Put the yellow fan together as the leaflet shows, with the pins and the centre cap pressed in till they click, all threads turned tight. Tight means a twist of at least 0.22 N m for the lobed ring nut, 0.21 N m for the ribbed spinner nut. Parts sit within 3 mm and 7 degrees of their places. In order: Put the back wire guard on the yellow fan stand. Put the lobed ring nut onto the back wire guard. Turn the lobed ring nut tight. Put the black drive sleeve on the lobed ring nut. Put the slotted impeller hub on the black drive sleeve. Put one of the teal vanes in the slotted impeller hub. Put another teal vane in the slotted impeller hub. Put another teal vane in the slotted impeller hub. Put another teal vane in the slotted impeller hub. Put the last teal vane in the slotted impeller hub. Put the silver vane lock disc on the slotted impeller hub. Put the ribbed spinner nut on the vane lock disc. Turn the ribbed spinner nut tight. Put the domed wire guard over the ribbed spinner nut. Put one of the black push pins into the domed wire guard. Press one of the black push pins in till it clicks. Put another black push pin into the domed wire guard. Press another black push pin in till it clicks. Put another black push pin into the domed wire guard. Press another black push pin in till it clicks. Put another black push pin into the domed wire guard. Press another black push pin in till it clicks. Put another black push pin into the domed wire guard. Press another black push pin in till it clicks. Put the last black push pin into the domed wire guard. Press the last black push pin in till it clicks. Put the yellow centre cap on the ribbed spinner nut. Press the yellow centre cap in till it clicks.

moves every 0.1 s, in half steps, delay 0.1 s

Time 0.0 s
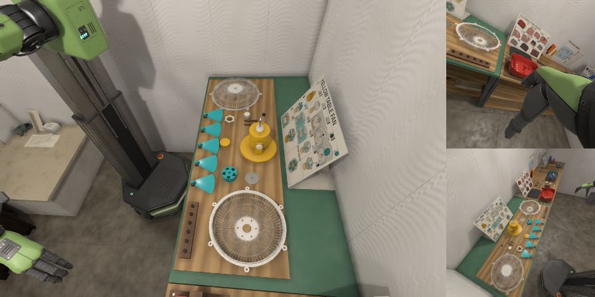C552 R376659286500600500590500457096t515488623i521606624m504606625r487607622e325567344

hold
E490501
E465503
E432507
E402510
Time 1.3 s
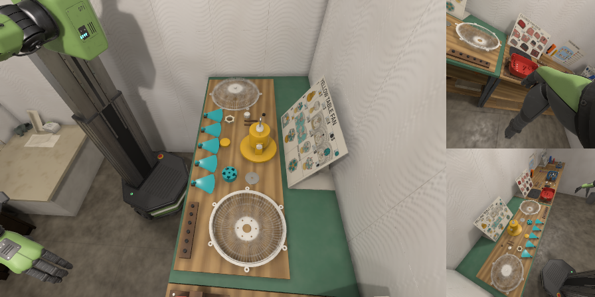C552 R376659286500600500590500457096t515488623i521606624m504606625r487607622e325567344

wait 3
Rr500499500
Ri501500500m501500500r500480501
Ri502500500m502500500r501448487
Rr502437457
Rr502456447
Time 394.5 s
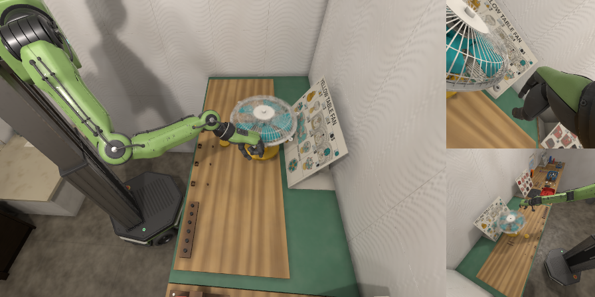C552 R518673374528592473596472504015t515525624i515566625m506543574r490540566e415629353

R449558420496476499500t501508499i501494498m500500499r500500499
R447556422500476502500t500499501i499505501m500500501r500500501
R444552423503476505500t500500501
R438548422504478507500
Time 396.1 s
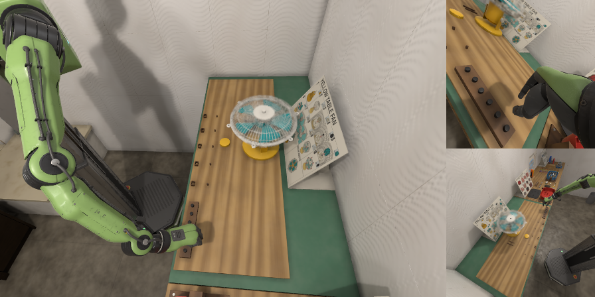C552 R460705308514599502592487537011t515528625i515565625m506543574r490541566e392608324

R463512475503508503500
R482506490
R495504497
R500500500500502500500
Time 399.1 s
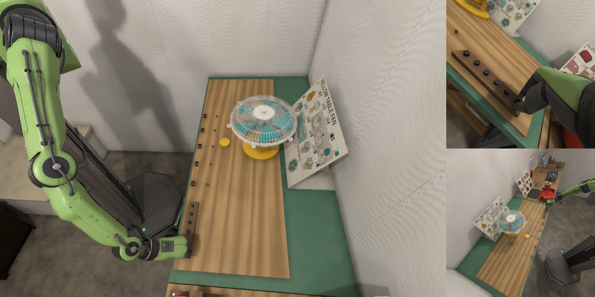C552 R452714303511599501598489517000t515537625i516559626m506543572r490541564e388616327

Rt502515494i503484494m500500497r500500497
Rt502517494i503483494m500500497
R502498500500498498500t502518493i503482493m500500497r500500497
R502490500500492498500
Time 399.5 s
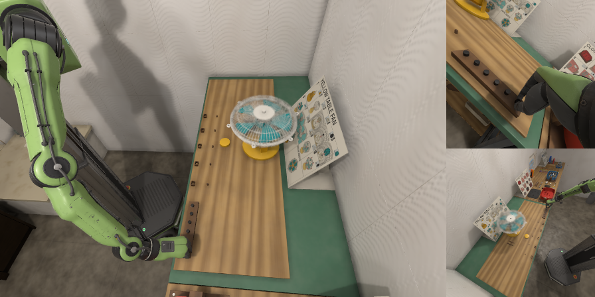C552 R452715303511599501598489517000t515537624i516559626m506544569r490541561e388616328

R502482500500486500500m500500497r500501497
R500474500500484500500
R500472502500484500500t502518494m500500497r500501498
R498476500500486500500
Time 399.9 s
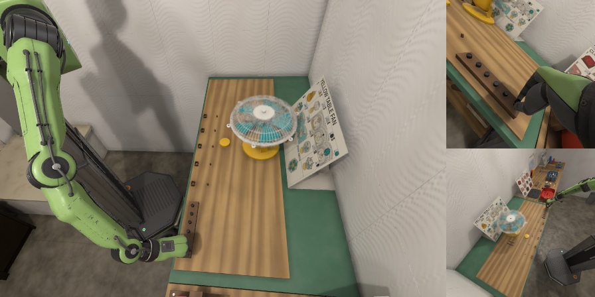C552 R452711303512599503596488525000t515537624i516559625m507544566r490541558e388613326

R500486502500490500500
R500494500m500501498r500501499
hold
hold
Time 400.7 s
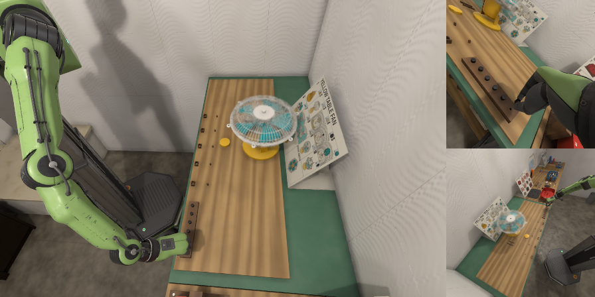C552 R454707305512599503594488533000t515537625i516559625m507545563r490543556e389610324

R569478549490492498500
R579478558487496495500
R581480564485502492500
R579482566486508490500
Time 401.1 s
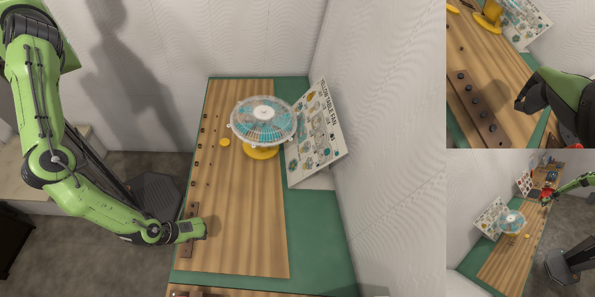C552 R469703315514599495592489537000t515537625i516559625m507545563r490543556e394605323

R575480567486512490500
R569478566488516489500
R565476565490520489500
R561472564493522488500
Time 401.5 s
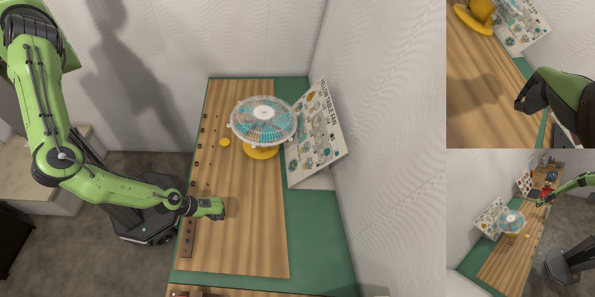C552 R485698329520597484594485529000t515537625i516559625m507545563r490543556e399605324

R557468563495526488500
R553466562498528489500
R551462561500530490500
R549460561502532492500
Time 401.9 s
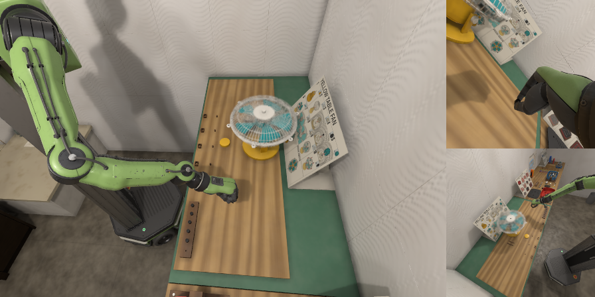C552 R495692340524595478597479514000t515537625i516559625m507545563r490543556e402611329

R545456560506534493500
R540454559508534494500
R536452556509534496500
R532450555511532498500
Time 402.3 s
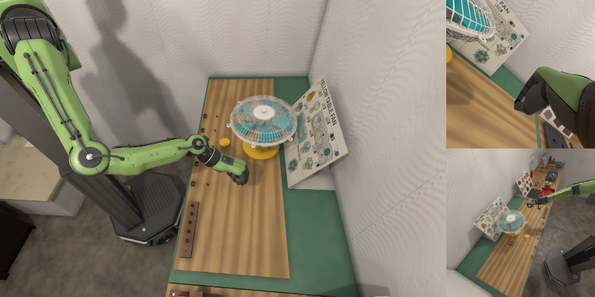C552 R505682355522595476595474486000t515537625i516559625m507545563r490543556e406620337

R531450552513532499500
R528450554514532501500
R526448554516530504500
R524446555516530504500
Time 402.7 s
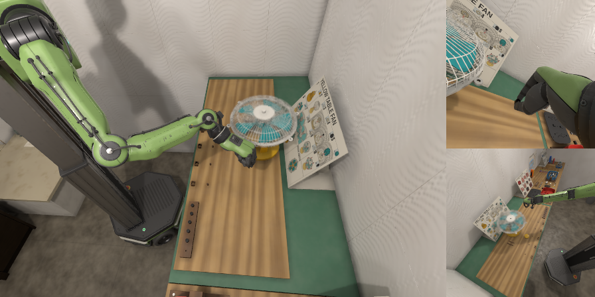C552 R512672367517597481589477461000t515537625i516559625m507545563r490543556e414626349

R522448553517528506500
R520450554519528509500
R518454556520526511500
R516470553518520510500
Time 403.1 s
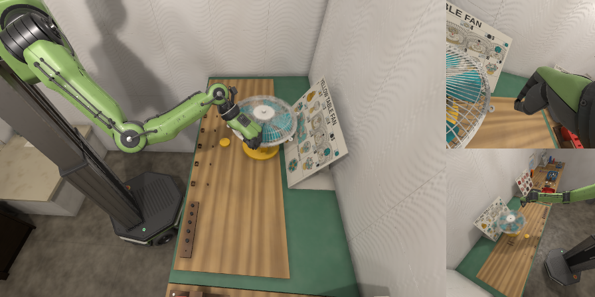C552 R516661379508599492580488441000t515537625i516559625m507545563r490543556e424628363

R514494546516514512500
R508518529508504508500
R504532511503496503500
R500536500
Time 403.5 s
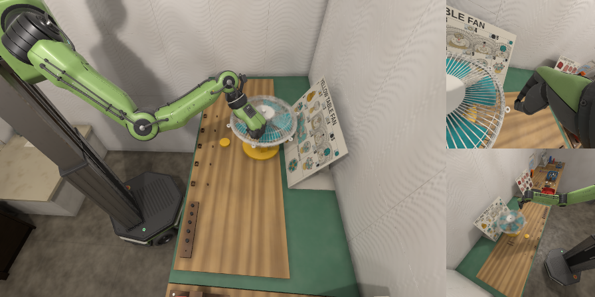C552 R518660388501600501575499434000t515537625i516559625m507545563r490543556e431627375

R499530498500496500500
R498518500
R500506502
hold
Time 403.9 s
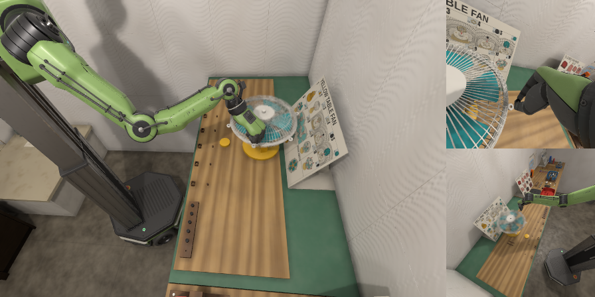C552 R518666387501600501577500436000t515537625i516559625m507545563r490543556e430628375

hold
R497506503502500499500t503517494
R496512507
R497514505502500500500
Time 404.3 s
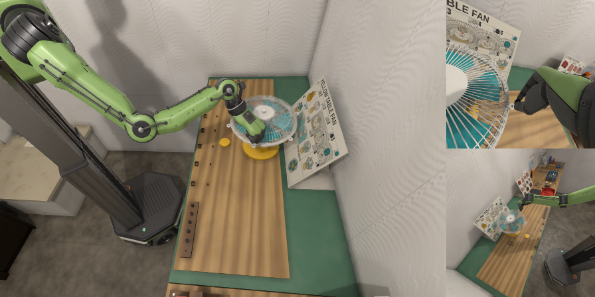C552 R518667388501600502577500436000t515537625i516559625m507545563r490543556e429629375

R500512500
R500508500
R500504500
hold
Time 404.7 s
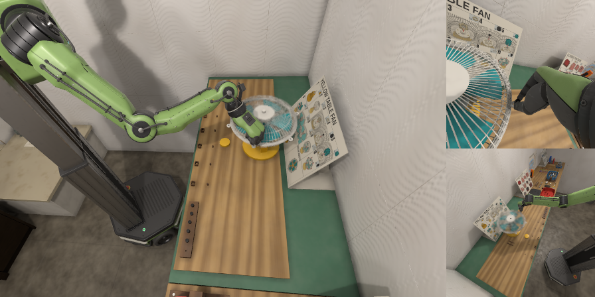C552 R518669388501600502577501436000t516537625i516559625m507545563r490543556e429629375

hold
R500502500
R500506498500502502500
R500508498
R500508498500500500500
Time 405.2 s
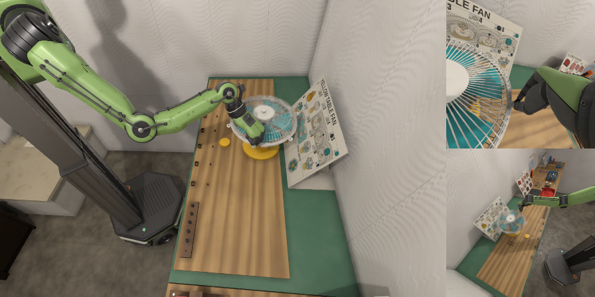C552 R518670388501600502577501436000t516537625i516559625m507545563r490543556e429629375

R500506500
hold
hold
R500506502500498500500t503525490i505475488
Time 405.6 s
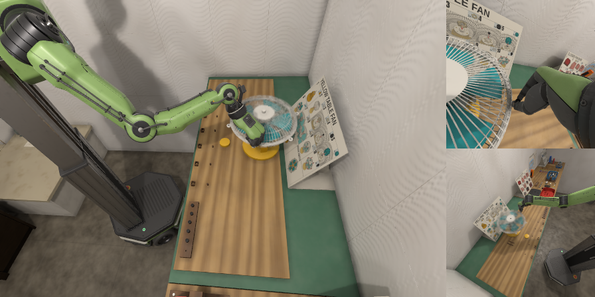C552 R518671388501600502577501436000t516537625i516559625m507545563r490543556e429629376

R500510502t503528488i506472486
R500512500500498500500
R500514500
hold
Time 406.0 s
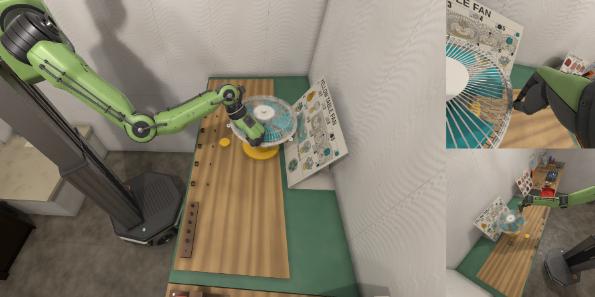C552 R518671388501600503577501437000t516537625i516558625m507545563r490543556e429630376

hold
R500508500500500502500
R500506500
hold
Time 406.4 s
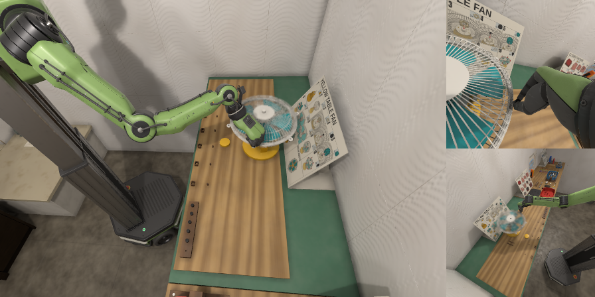C552 R518672388501600502578501437000t516537625i516558625m507545562r490543556e429630376

hold
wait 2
R500512500
R500514498500498500500
R500514500
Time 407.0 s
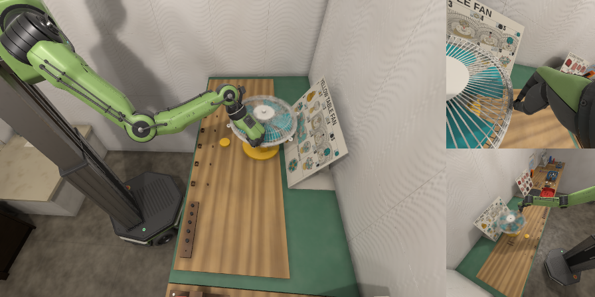C552 R518672388501600502578501437000t516537625i516558625m507545562r490543556e429630376

hold
R500514500
R498514500
R496514499
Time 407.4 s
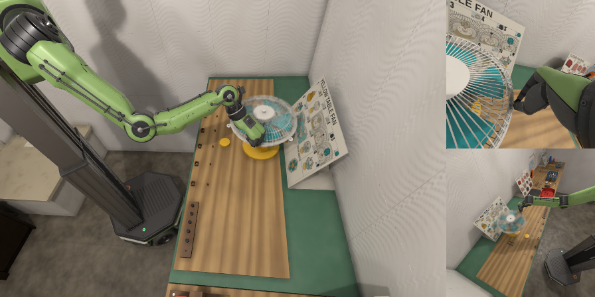C552 R518672388501600503578500438000t515537625i516558625m507545562r490543556e429630376

hold
R497514497
R497514497500502502500
R499512498
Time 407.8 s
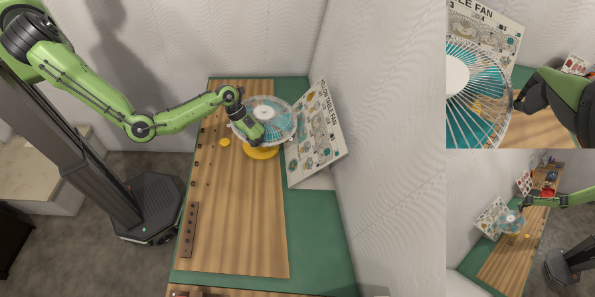C552 R518672388502600502578500438000t515537625i516558625m507545562r490543556e428630375

R500512498
hold
R502514500
R500516500500498502500
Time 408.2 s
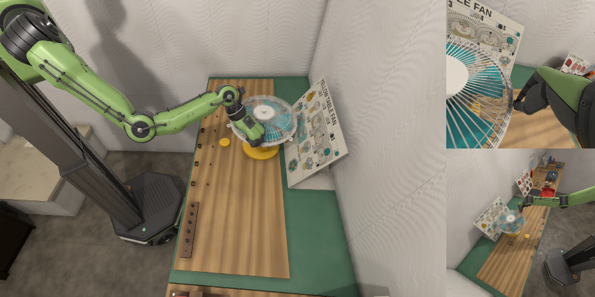C552 R518672388501600502578500437000t515537625i516558625m507545562r490543556e428630375

R498518500
hold
hold
R499510498
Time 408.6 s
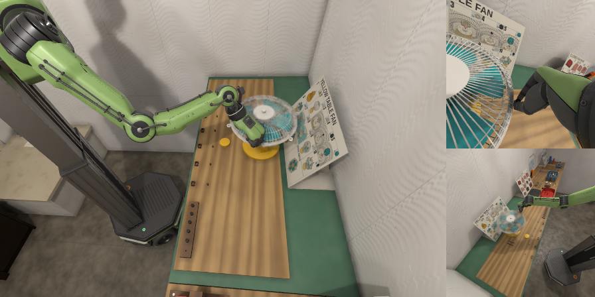C552 R518672388502600502578500438000t515537625i516558625m507545562r490543556e428630376

R500504498500502502500
R500504500
R500504500
hold
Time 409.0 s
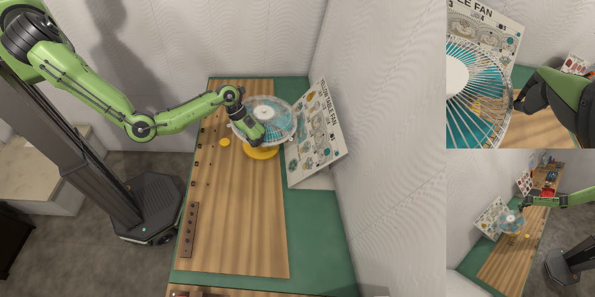C552 R518672388501600502578501437000t515537625i516558625m507545562r490543556e429630376

hold
Rt501515495i502486495
Rt500499500i500499500
Rt500498500i500501500
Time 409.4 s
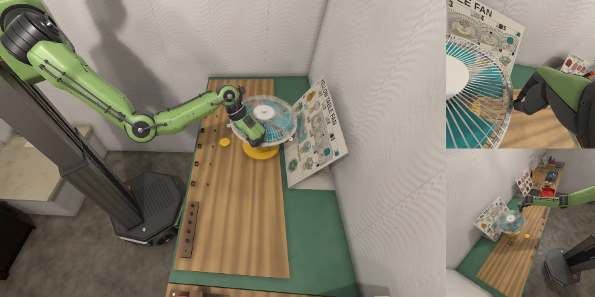C552 R518672388501600502578501437000t515537625i516558625m507545562r490543556e429630376

Rt500497500i500502500
Rt500497500i499503500
Rt500493500i499506500m500500502r500499502
Rt500495500i499506500m500497504r500499505
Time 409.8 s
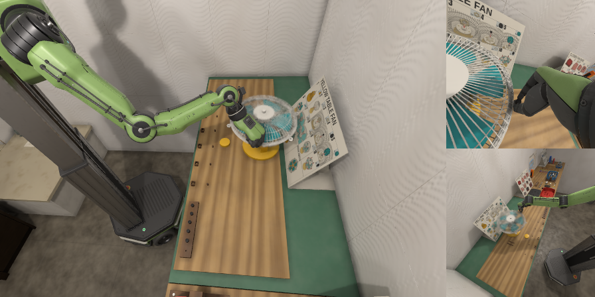C552 R518673388501600502578501437005t515533625i515561625m507545562r490543556e428630376

Rt500497499i500503500m500499507r500499505
Rm500500504r500499506
Rm500500503r500499505
R500494500500502500500m499501504r500499504
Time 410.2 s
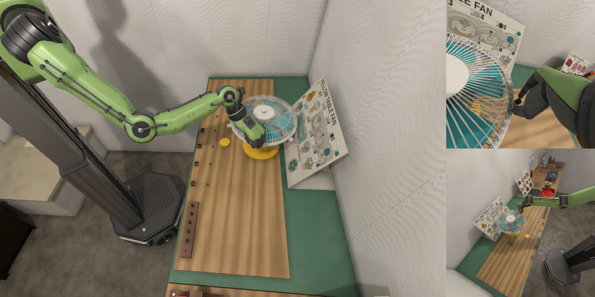C552 R518672388501600502578501437011t515529624i515566625m507543568r490541561e428630376

R500482500500504500500r500499503
R498478501499500498500m500501504
R495486503496490493500r500500501
R492494500495482488500m500500502
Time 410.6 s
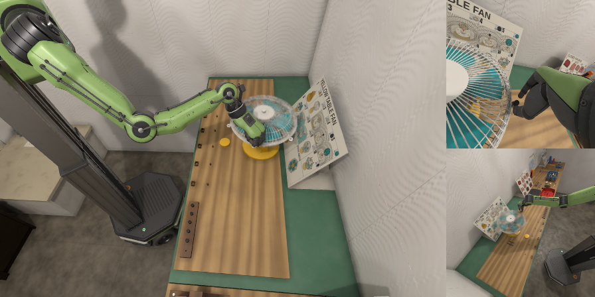C552 R518669388502600502578500437011t515529624i515565625m506544573r490540566e429629375

R492498500493478484500
R492498500493476484500
R491500502493474484500
R491498502494472482500
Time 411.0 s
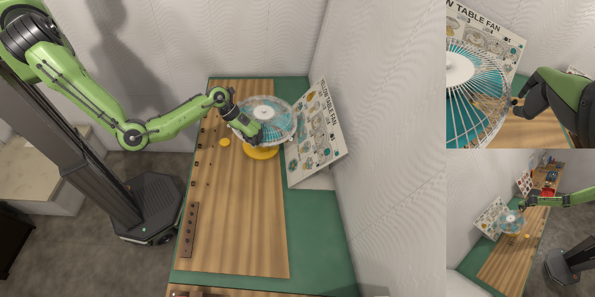C552 R517669388513599498587488451011t515529624i515565625m506544574r490540566e423632368

R491500502494472482500
R491500502493472484500
R491498502493472484500
R491498502493470484500
